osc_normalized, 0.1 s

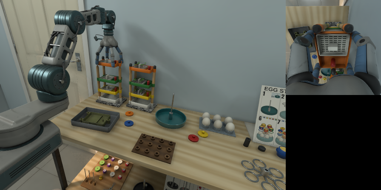R 667 -15 299, 0 0 -100, 71 -70 0, 145, tips 0 -83 160, 80 0 161, 0 81 161, -81 0 161. Base. Camera -196 -565 529, 85 30 -42, 35 -93 4

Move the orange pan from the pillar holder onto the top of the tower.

[-0.001, -0.002, -0.011, 0.000, 0.000, 0.000, -0.63, 0.000, 0.000, 0.000, 0.000, 0.000, 0.000, 0.000, 0.000, 0.000, 0.000, 0.000, 0.000, 0.000, 0.000, 0.000]
